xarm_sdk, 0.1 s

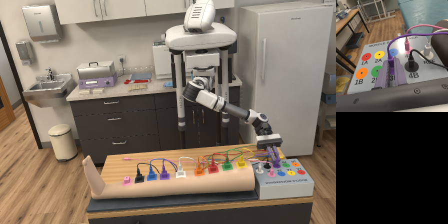R 849 240 967, 91 7 -41, 7 -100 0, 11. Base. Camera 1872 -174 1712, -91 -4 -42, 0 100 -9
arm.set_servo_cartesian([849.1, 240.1, 966.8, -179.6, -65.7, 3.9])
arm.set_gripper_position(83)
base.move(0.0, 0.0, 0.0)

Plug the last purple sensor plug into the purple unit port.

arm.set_servo_cartesian([849.2, 240.3, 959.6, -179.5, -65.7, 3.9])
arm.set_gripper_position(0)
base.move(-0.1, 0.0, 0.0)
